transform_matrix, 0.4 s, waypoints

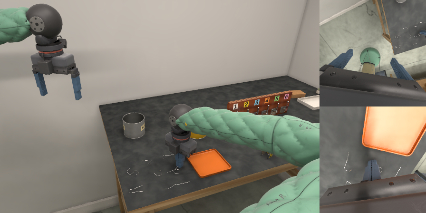R 764 -280 14, 0 0 -100, -49 -87 0, 1. L 637 79 329, 0 0 -100, 0 -100 0, 110. Camera 83 -378 631, 85 22 -47, 25 -97 -1
right matrix: 0.870 -0.494 0.000 0.764 -0.494 -0.870 -0.002 -0.280 0.001 0.002 -1.000 0.014; gripper: 0.001
left matrix: 1.000 -0.001 -0.002 0.637 -0.001 -1.000 0.002 0.079 -0.002 -0.002 -1.000 0.329; gripper: 0.110

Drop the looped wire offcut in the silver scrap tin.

right matrix: 0.861 -0.509 -0.001 0.774 -0.509 -0.861 0.000 -0.267 -0.001 0.001 -1.000 0.048; gripper: 0.004
left matrix: 1.000 -0.001 -0.001 0.637 -0.001 -1.000 0.001 0.079 -0.001 -0.001 -1.000 0.329
